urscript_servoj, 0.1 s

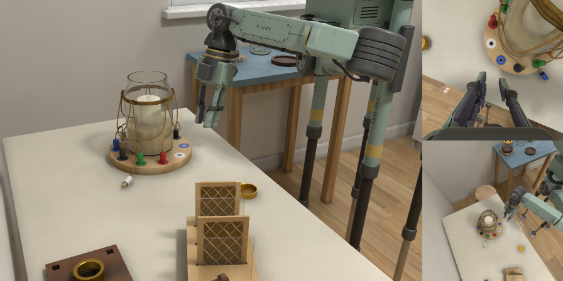R joints -76 104 72 138 82 91 88, 586 47 85, 24 12 -96, 47 -88 1, 26. Torso joints 582. Base. Camera 965 988 522, -35 -83 -44, -93 38 2
servoj([-1.3296, 1.8201, 1.2498, 2.4034, 1.4378, 1.5926, 1.5400])
rq_move(201)
set_torso([0.582])
set_base([0.000, 0.000, 0.0000])

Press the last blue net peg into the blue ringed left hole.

servoj([-1.1217, 1.8999, 1.3274, 2.2966, 1.3261, 1.6009, 1.1167])
set_base([0.000, 0.000, 0.0001])
